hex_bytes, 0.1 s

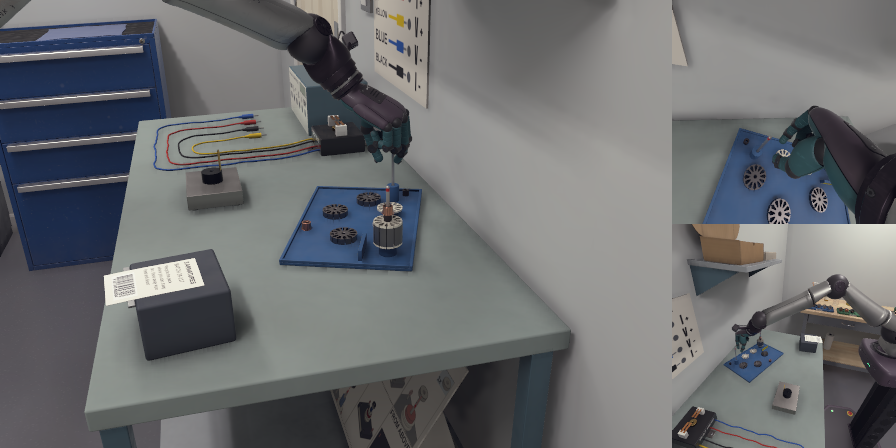R 77 368 1058, 7 99 16, 93 0 -38, 9, tips 15 30 124, 16 63 125, 6 44 74, -10 40 66, -21 39 60. Base. Camera 469, -2 42 91, 100 4 0

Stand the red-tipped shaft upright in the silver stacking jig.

83780A855800800800E84800800800800800800800800800800800800800800800800800800
